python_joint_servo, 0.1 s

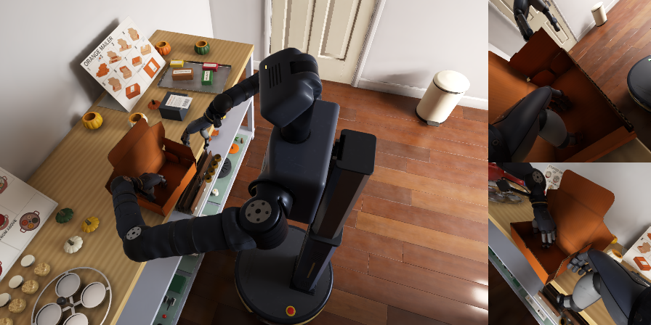R joints 40 63 -58 129 44 -51 52, 451 -155 967, 1 27 -96, 94 33 10, 55, tips 15 12 124, 21 82 126, 4 82 126, -13 83 121, -27 84 110. L joints 75 23 -101 65 122 -52 -75, 555 43 867, 1 -1 -100, 17 98 0, 55, tips 15 -12 124, 21 -82 125, 4 -82 125, -12 -82 121, -28 -84 109. Torso joints 759. Base. Camera -7 539 1951, 20 -55 -81, -95 -30 -3
right.servo_j([0.700, 1.101, -1.018, 2.248, 0.766, -0.896, 0.899])
right.gripper.move(0.055)
right.move_thumb(0.015, 0.012, 0.124)
right.move_index(0.021, 0.082, 0.126)
right.move_middle(0.004, 0.082, 0.126)
right.move_ring(-0.013, 0.083, 0.121)
right.move_little(-0.027, 0.084, 0.110)
left.servo_j([1.302, 0.400, -1.755, 1.142, 2.127, -0.911, -1.303])
left.gripper.move(0.055)
left.move_thumb(0.015, -0.012, 0.124)
left.move_index(0.021, -0.082, 0.125)
left.move_middle(0.004, -0.082, 0.125)
left.move_ring(-0.012, -0.082, 0.121)
left.move_little(-0.028, -0.084, 0.109)
torso.move(0.759)
base.move(0.000, 0.000, 0.000)

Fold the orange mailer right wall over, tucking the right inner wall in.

right.servo_j([0.812, 1.053, -1.078, 2.142, 0.977, -0.848, 0.535])
right.gripper.move(0.056)
right.move_index(0.021, 0.083, 0.126)
right.move_little(-0.027, 0.084, 0.109)
left.servo_j([1.283, 0.393, -1.756, 1.118, 2.129, -0.916, -1.325])
left.gripper.move(0.054)
left.move_thumb(0.016, -0.013, 0.125)
left.move_index(0.021, -0.082, 0.126)
left.move_middle(0.004, -0.082, 0.126)
